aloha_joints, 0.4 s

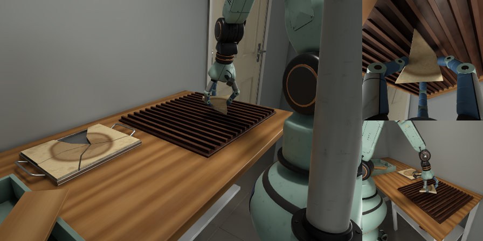R joints 33 13 128 8 22 -57, 350 -229 985, 18 -12 -98, 94 31 13, 64, tips 0 -39 146, 35 21 146, -35 21 146. Torso joints 300. Base. Camera -92 547 1261, 58 -73 -38, -79 -62 -1
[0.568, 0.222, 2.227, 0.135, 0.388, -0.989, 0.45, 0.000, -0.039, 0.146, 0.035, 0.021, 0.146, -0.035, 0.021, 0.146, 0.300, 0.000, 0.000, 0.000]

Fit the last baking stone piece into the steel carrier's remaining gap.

[0.298, 0.196, 2.255, 0.106, 0.268, -0.854, 0.35, 0.000, -0.006, 0.133, -0.006, -0.004, 0.123, 0.006, -0.004, 0.123, 0.301, 0.000, 0.000, 0.000]
